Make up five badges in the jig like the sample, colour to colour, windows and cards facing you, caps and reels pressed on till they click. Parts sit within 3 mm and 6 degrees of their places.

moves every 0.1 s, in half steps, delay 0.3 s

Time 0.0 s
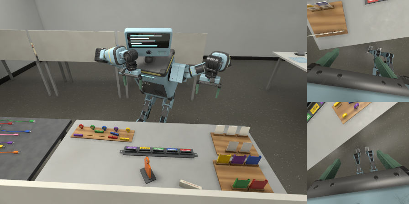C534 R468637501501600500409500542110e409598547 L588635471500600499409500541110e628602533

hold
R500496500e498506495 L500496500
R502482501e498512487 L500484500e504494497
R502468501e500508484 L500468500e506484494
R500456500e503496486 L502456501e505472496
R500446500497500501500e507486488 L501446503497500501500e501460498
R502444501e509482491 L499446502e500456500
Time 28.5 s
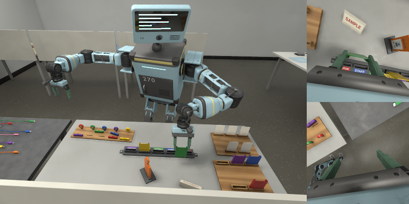C534 R340659504500600500406500533110e371608574 L541677397499593462400500503061e613623445

L437508536500502500500
L449510526
L463516521
L477518512
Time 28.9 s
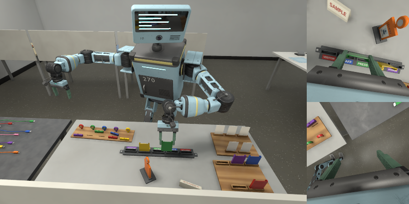C534 R340659504500600500406500533110e371608574 L522678408499593463400500503061e599626439

L487516507
L494514503
hold
L500504500
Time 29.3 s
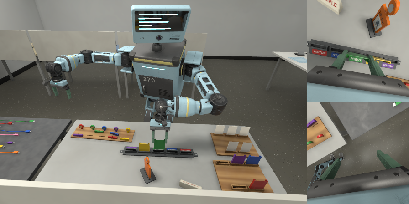C534 R340659504500600500406500533110e371608574 L514681412499593463400500504061e591629437

hold
hold
hold
L501506498502500501500
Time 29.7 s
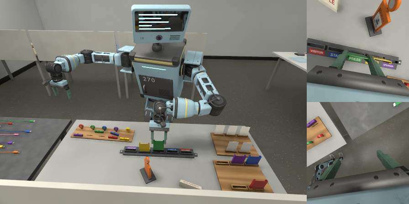C534 R340659504500600500406500533110e371608574 L513682413499593463400500504061e590631438

L500512496
L499516497
L500518500
L500520500
L500518500
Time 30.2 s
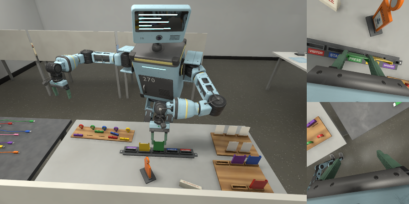C534 R340659504500600500406500533110e371608574 L513684412499593463400500504061e590631438

L500512500
L500508500
hold
hold
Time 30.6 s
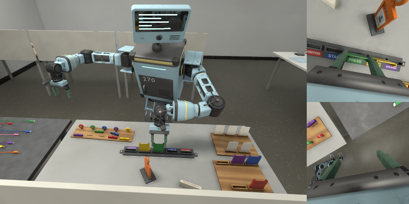C534 R340659504500600500406500533110e371608574 L513688412499593463400500504061e590633438

L500500500503500499510
L500500500503500499509
L498500499500500500500
hold
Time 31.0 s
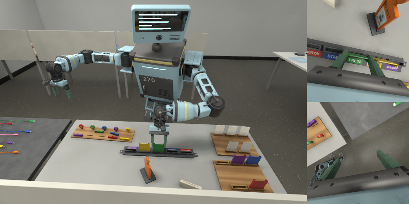C534 R340659504500600500406500533110e371608574 L513689412499593463400500504061e590634439

L500496500
L500478500e502484497
L502456501e504474493
L507440499e508470493
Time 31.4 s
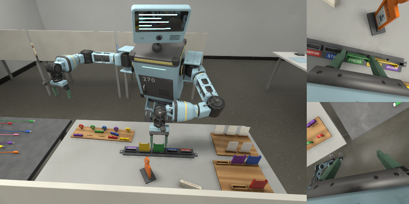C534 R340659504500600500406500533110e371608574 L513689412499593464400500504070e590634438

L520438497e518470496
L551450491504500500500e546470507
L583470487507500499500e576476519
L603488484509498500500e593482531
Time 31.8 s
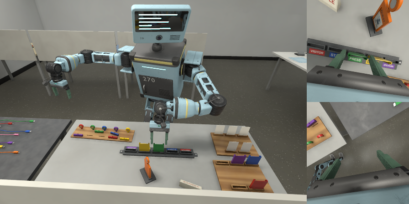C534 R340659504500600500406500533110e371608574 L514681412499593464400500504070e591629437

L610498483509500500500e594484541
L610502483510500499500e591482546
L610504483510500499500
L610506483510500499500
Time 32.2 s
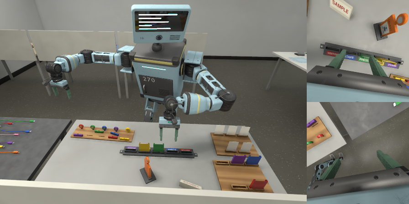C534 R340659504500600500406500533110e371608574 L529673410499595468400500503070e605624441

L611502481507500499500
L613504482510500499500
L610504483510500499500
L610502483510498499500
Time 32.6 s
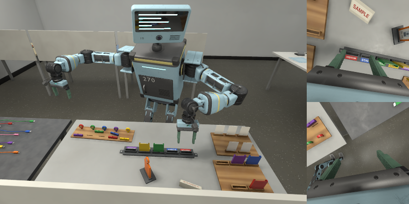C534 R340659504500600500406500533110e371608574 L553674406499597475400500504070e624620452

L610502483510498499500
L610504483509500500500
L610504483509500500500
L610502483510500499500
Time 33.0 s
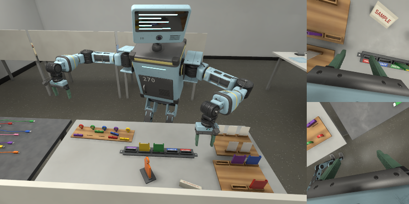C534 R340659504500600500406500533110e371608574 L578674403500598482400500503070e636617463

L608502482510500499500
L611504481508500498500
L608504482507500499500
L603502484507500499500
